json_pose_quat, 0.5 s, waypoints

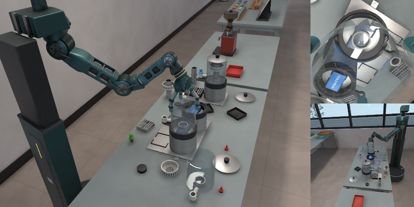R 384 -477 279, 0 1 -100, -24 97 1, 129, tips 0 -73 152, 62 36 152, -64 37 152. Base. Camera -546 -1121 1008, 63 56 -54, 64 -77 -5
{"arm": {"position": [0.384, -0.477, 0.279], "rotation": [0.002, 0.123, -0.992, -0.005], "gripper": 0.129, "thumb": [0.000, -0.073, 0.152], "index": [0.062, 0.036, 0.152], "middle": [-0.064, 0.037, 0.152]}, "base": [0.000, 0.000, 0.000]}

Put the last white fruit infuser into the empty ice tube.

{"arm": {"position": [0.383, -0.477, 0.324], "rotation": [0.001, 0.128, -0.992, -0.003], "gripper": 0.138, "thumb": [0.000, -0.078, 0.152], "index": [0.067, 0.039, 0.152], "middle": [-0.067, 0.038, 0.152]}}
